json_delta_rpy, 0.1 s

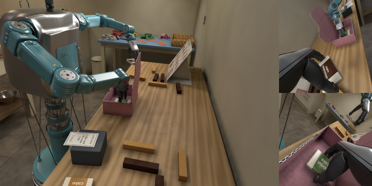R 442 9 21, 0 0 -100, -10 100 0, 67, tips 15 3 125, 21 85 126, 4 85 126. L 416 350 163, 0 0 -100, -71 71 0, 90, tips 15 3 124, 21 -101 125, 5 -102 126. Base. Camera 728 -913 576, -17 87 -46, 97 22 5

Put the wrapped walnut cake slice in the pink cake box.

{"right": {"grip": 0.79, "thumb": {"thumb_x": 0.0, "thumb_y": -3.0, "thumb_z": 0.0}, "index": {"index_x": 0.0, "index_y": 5.0, "index_z": 0.0}, "middle": {"middle_x": 0.0, "middle_y": 4.6, "middle_z": 0.0}}, "left": {"grip": 0.78}}
